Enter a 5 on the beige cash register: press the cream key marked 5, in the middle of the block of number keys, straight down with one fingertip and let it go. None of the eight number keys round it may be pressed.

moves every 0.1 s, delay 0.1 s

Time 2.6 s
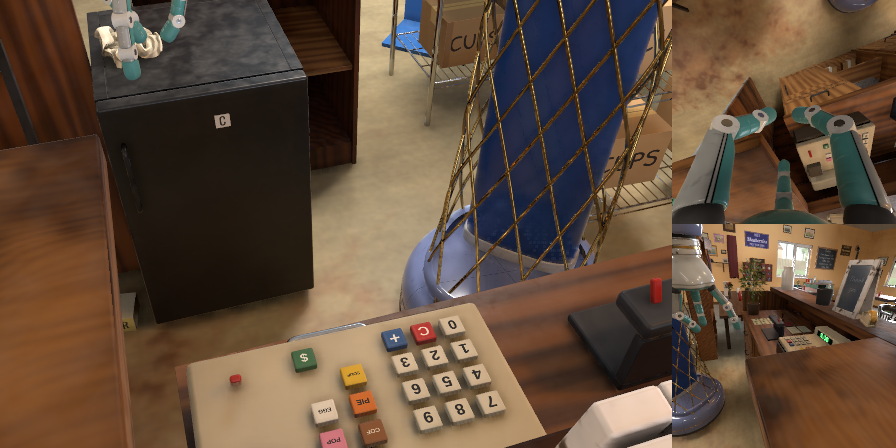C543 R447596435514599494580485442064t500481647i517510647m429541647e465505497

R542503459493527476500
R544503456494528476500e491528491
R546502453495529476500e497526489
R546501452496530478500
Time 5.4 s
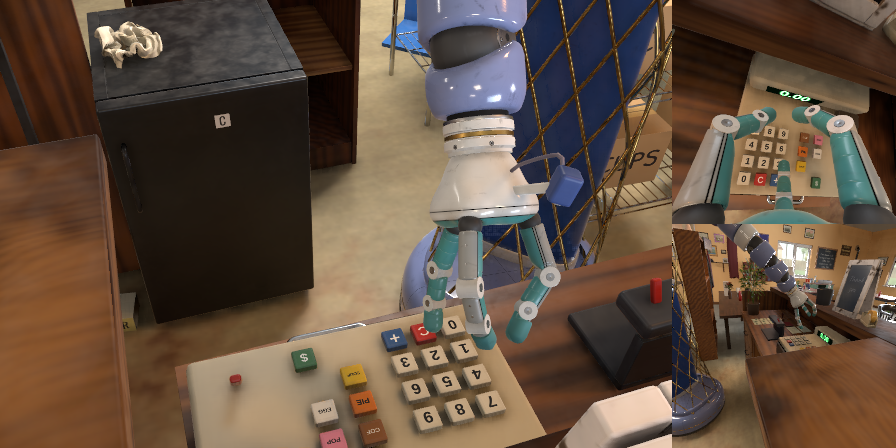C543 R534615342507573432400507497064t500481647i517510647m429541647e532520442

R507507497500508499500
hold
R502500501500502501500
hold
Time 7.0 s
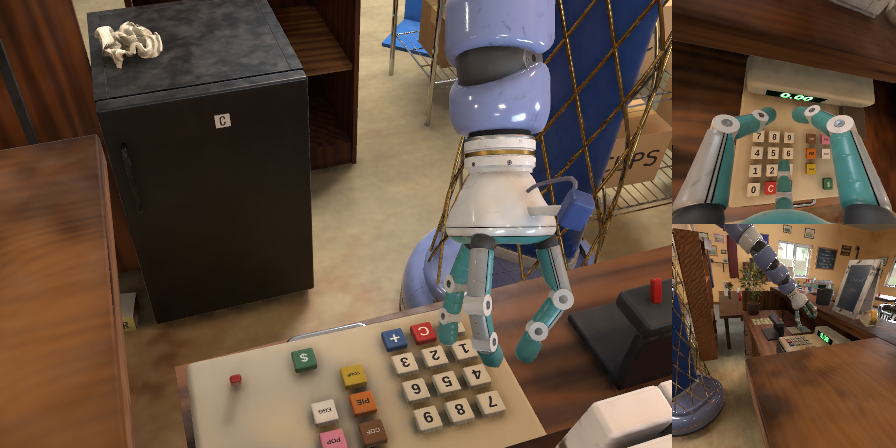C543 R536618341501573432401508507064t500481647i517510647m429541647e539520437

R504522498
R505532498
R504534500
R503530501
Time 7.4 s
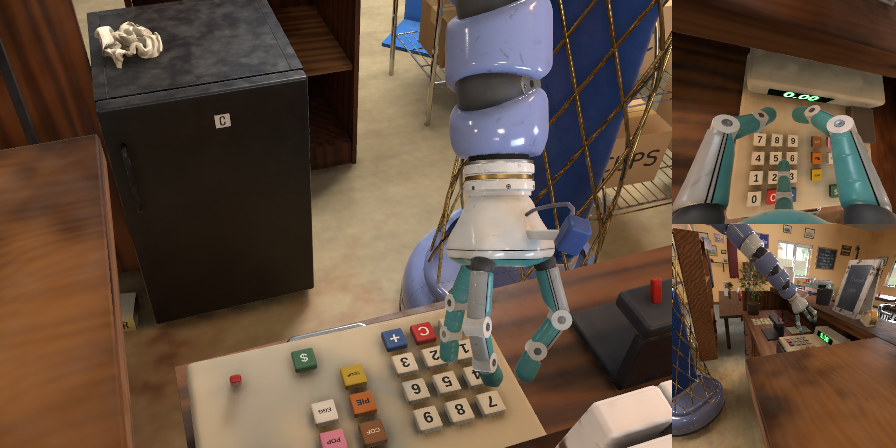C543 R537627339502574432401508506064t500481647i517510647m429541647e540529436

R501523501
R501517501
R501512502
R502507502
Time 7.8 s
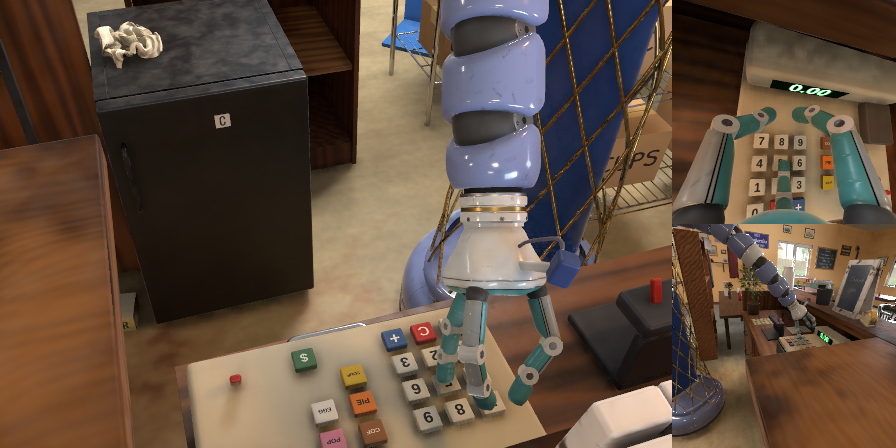C543 R536633339501574432401508507064t500481647i517510647m429541647e540534436

hold
hold
hold
R500493500t500486500i515508500m523485502
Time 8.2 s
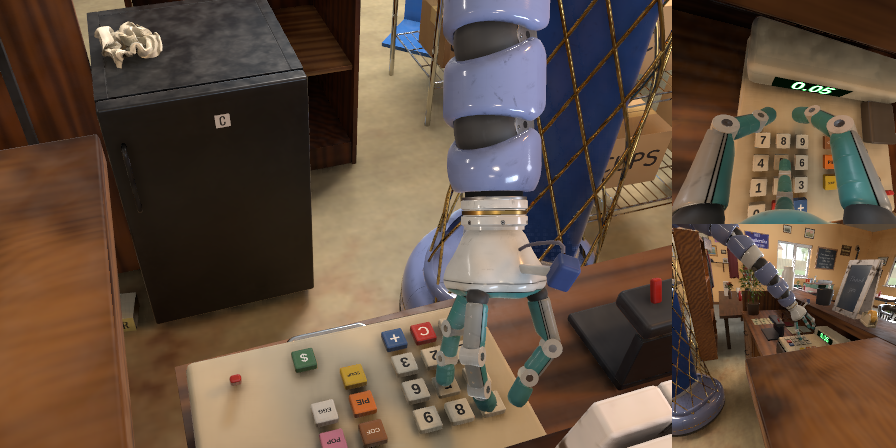C543 R537634340501574433400507507063t500481647i517510647m432541647e541536436

R501482500t500469500i528516500m532479496
R501464501t500460500i536521500m521486496
R501451504t500458499i537522499m488507498
R500448510t500465499i529517499m474515502
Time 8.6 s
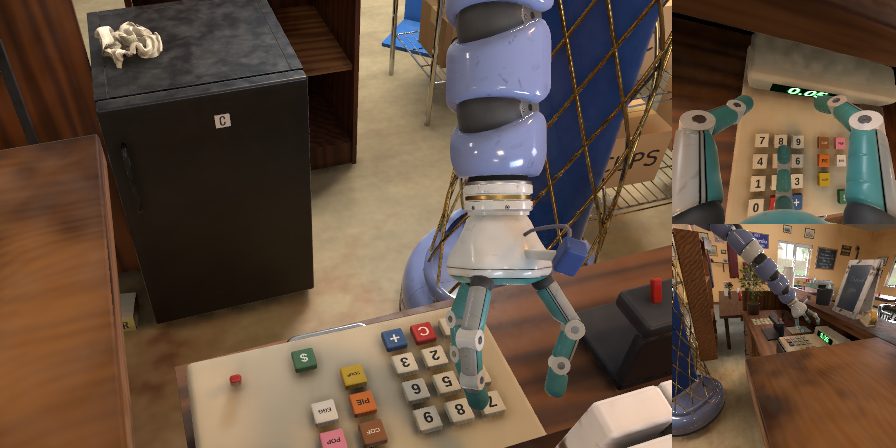C543 R537625340501573432401508507100t500439648i552530648m454526646e540527436

R500450514i519511498m478513501
R499457517t500491499i509505499m487508499
R499465515
R500477514e494488520
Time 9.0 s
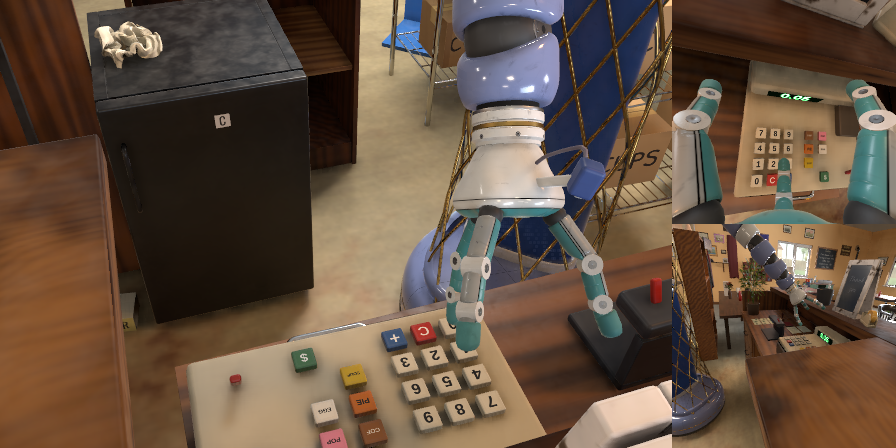C543 R537611344501573432401507507142t500418647i571541646m431540647e541515440

R501484512e489500522
R501488513e484508525
R501489514e484508525
R500491513e485507520
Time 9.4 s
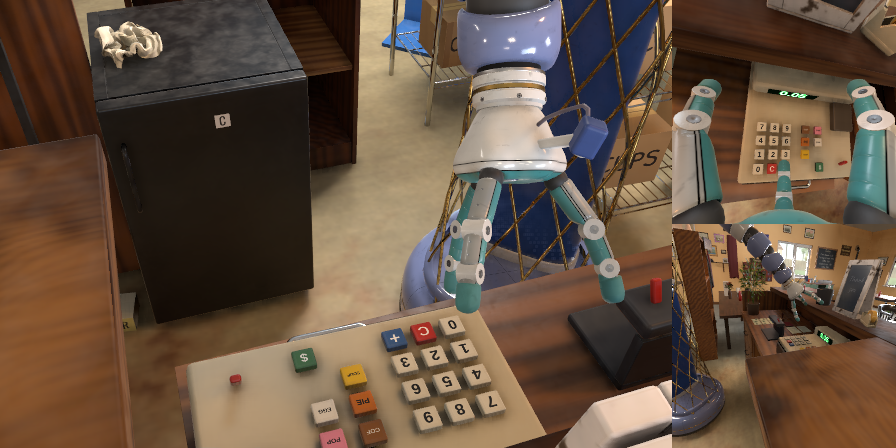C543 R536606347501573432401507507142t500418647i571541647m429541647e539512447

Re489505512
R502497503
hold
R502500501
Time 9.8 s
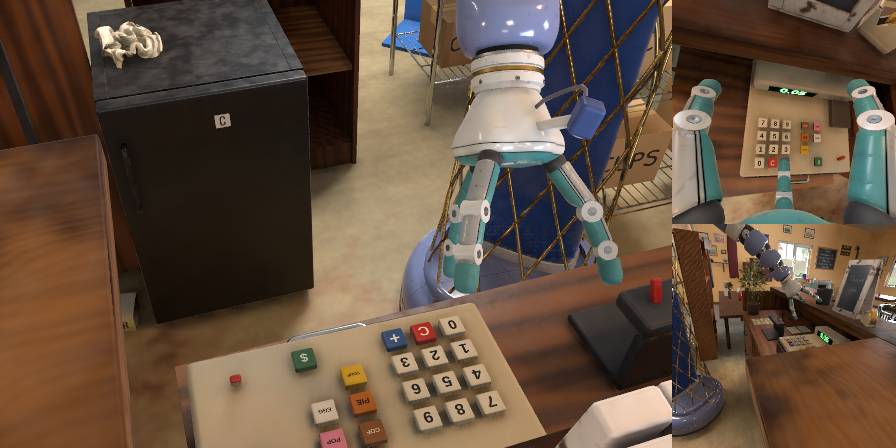C543 R536604350501573432401508507142t500418647i571541647m429541647e536513452

hold
hold
R502499501
hold
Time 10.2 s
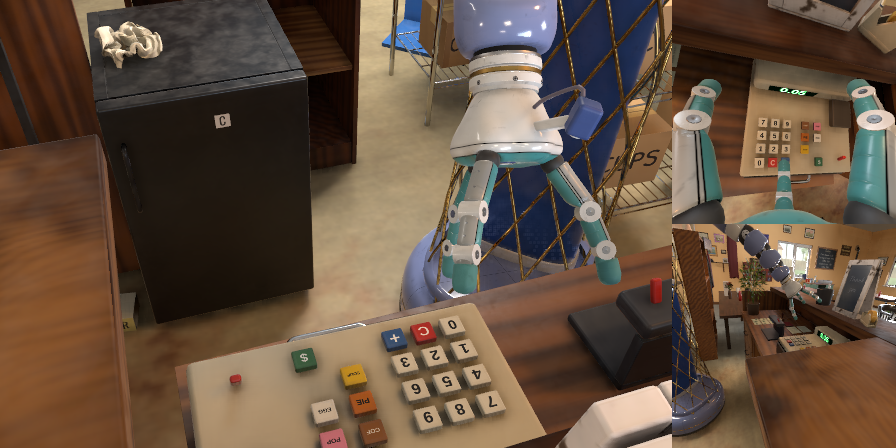C543 R536604350501573432401508507142t500418647i571541647m429541647e536514453

hold
hold
hold
hold
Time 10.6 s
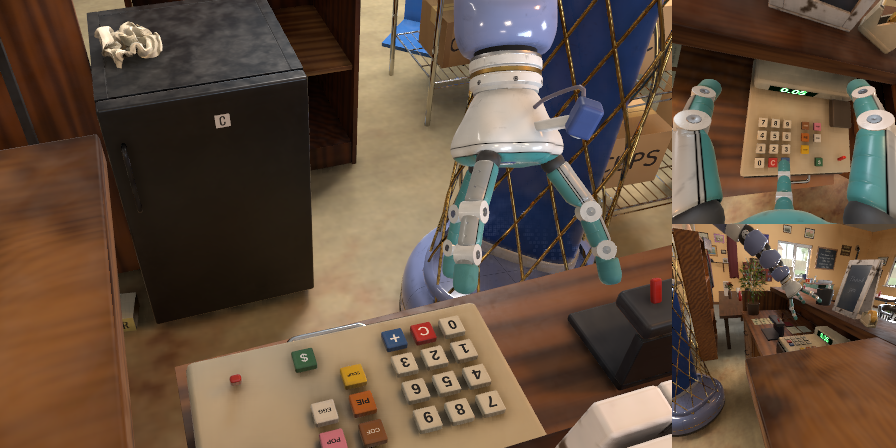C543 R536604350501573432401508507142t500418647i571541647m429541647e536514453

hold
hold
hold
hold
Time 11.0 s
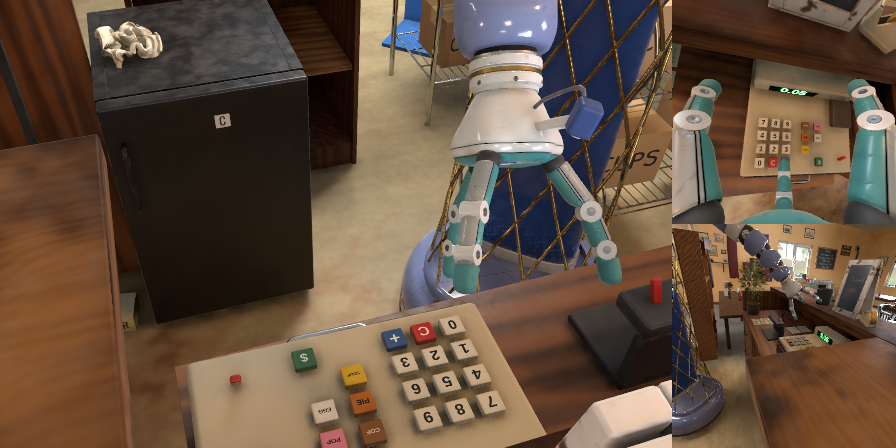C543 R536604350501573432401508507142t500418647i571541647m429541647e536514453

done
